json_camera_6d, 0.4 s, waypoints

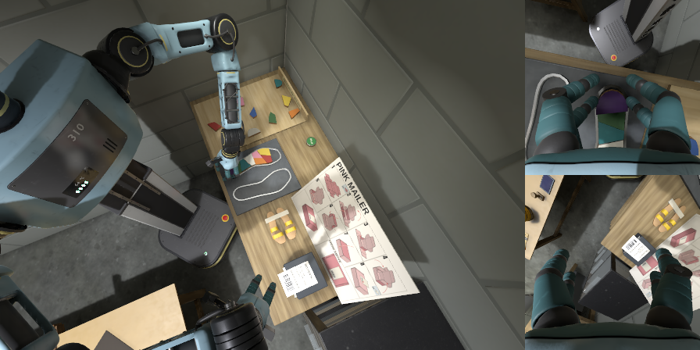R -22 305 546, 5 36 93, 45 -84 30, 112, tips 19 -66 131, 19 66 131, -19 66 131, -19 -66 131. L -153 -12 1005, -24 52 82, -55 -77 33, 34, tips 19 26 130, 19 -25 130, -19 -29 131, -19 28 131. Base. Camera 975, -5 -36 -93
{"right": {"position": [-0.022, 0.305, 0.546], "rotation": [-0.892, -0.403, 0.203, 0.449, -0.841, 0.303], "gripper": 0.112, "thumb": [0.019, -0.066, 0.131], "index": [0.019, 0.066, 0.131], "middle": [-0.019, 0.066, 0.131], "ring": [-0.019, -0.066, 0.131]}, "left": {"position": [-0.153, -0.012, 1.005], "rotation": [-0.800, 0.375, -0.469, -0.551, -0.767, 0.328], "gripper": 0.034, "thumb": [0.019, 0.026, 0.130], "index": [0.019, -0.025, 0.130], "middle": [-0.019, -0.029, 0.131], "ring": [-0.019, 0.028, 0.131]}, "base": [0.000, 0.000, 0.000]}

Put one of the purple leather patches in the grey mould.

{"right": {"position": [-0.022, 0.305, 0.546], "rotation": [-0.892, -0.403, 0.204, 0.449, -0.841, 0.302], "gripper": 0.112, "thumb": [0.019, -0.066, 0.131], "index": [0.019, 0.066, 0.131], "middle": [-0.019, 0.066, 0.131], "ring": [-0.019, -0.066, 0.131]}, "left": {"position": [-0.153, -0.008, 1.015], "rotation": [-0.799, 0.375, -0.469, -0.553, -0.766, 0.328], "gripper": 0.035, "thumb": [0.019, 0.025, 0.130], "index": [0.019, -0.025, 0.130], "middle": [-0.019, -0.026, 0.130], "ring": [-0.019, 0.025, 0.130]}, "base": [0.000, 0.000, -0.001]}
